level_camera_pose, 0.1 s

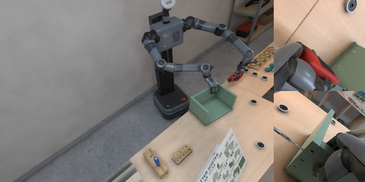R 441 1069 963, 1 100 -1, 44 -1 -90, 9, tips 16 35 123, 25 61 124, 6 61 124, -14 61 121. L 651 1055 1071, -88 0 -47, -9 -98 16, 35, tips 26 -22 123, 26 -73 125, 6 -73 124, -14 -66 121. Base. Camera 1187, -14 69 71, 98 20 0
R610767491501600499544499410009t500500500i500500500m500500500r500500500 L663764518412500453491402516035t500500500i500500500m500500500r500500500 B500500500

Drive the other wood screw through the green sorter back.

R610771491500600501544500410000t508542474i498475488m500487494r501493498 L662764517412500453491402515020t502455479i497532489m500517494
